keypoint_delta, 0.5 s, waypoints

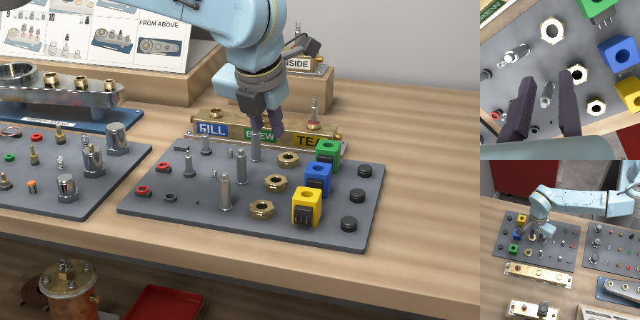R 39 402 817, 19 95 25, 80 0 -60, 26. Camera 496, -1 49 87, 100 3 0

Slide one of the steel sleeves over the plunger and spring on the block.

R438505412500500498500500498
